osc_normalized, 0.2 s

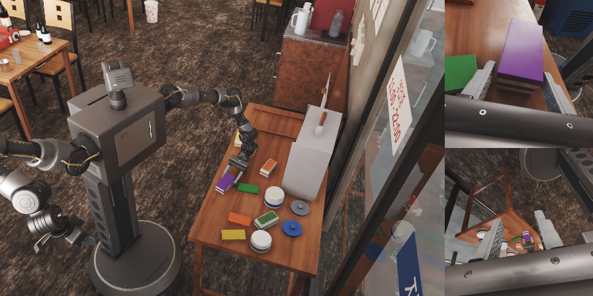R 300 -410 390, 0 44 -90, -100 1 0, 46. L 355 417 24, 1 -89 -46, -100 -1 0, 67. Base. Camera 1003 -757 1411, -39 64 -66, 82 57 7

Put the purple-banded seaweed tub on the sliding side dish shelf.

[0.000, 0.000, 0.000, 0.000, 0.000, 0.000, 0.16, 0.005, 0.000, 0.000, 0.011, 0.003, -0.001, 0.51, 0.000, 0.000, 0.000]
